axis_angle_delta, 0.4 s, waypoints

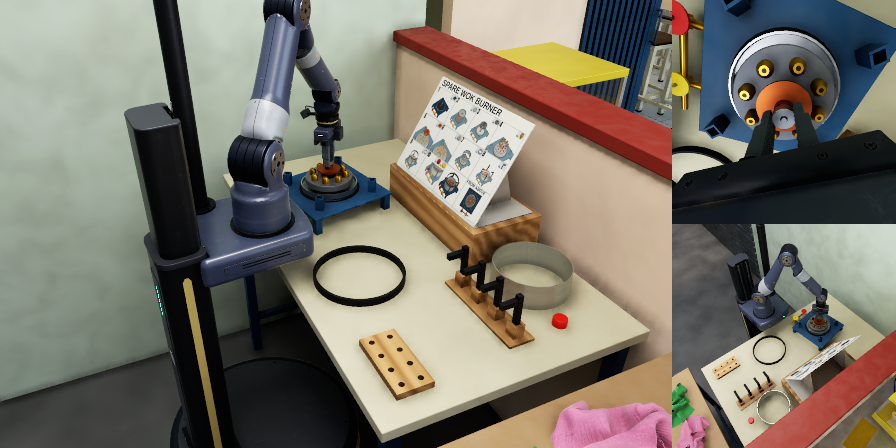R 379 254 151, 0 -1 -100, 75 67 -1, 25. Base. Camera -369 -1248 965, 39 76 -53, 88 -47 -2

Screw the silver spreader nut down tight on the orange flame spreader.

position: 0.0 0.0 0.0; rotation: -0.06 -0.01 -1.00 2.4; gripper: 3.6
base: 0.0 0.0 0.0
